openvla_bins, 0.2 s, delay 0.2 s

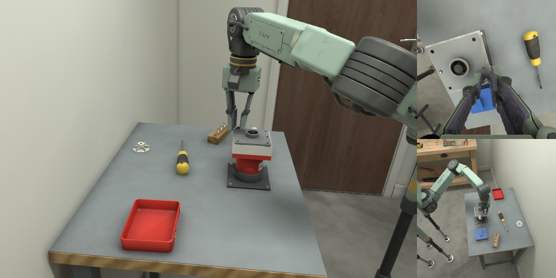R 75 -42 868, -4 90 43, -94 -18 29, 15. Base. Camera 473, 4 -90 -43

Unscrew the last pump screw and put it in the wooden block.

127 127 128 126 183 154 31 128 128 128
